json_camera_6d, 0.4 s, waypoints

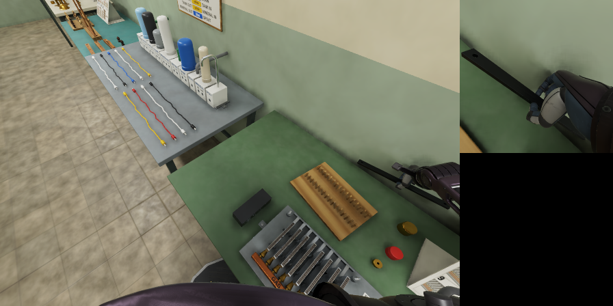R 591 104 626, 2 60 80, 72 -56 41, 8, tips 14 25 90, 15 53 91, 5 38 53, -8 34 48, -17 32 46. Base. Camera 656, 0 -59 -81
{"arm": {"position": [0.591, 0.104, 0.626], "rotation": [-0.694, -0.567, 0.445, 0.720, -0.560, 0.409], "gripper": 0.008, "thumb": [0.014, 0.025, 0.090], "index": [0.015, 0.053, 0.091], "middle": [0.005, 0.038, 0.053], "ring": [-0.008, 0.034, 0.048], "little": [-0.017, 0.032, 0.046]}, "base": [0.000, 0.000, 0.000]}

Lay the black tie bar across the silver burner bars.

{"arm": {"position": [0.544, 0.117, 0.598], "rotation": [-0.941, -0.261, 0.214, 0.338, -0.748, 0.571], "gripper": 0.000, "thumb": [0.015, 0.032, 0.087], "index": [0.016, 0.045, 0.087], "middle": [0.005, 0.038, 0.053], "ring": [-0.008, 0.034, 0.048], "little": [-0.016, 0.032, 0.047]}, "base": [0.000, 0.000, 0.000]}
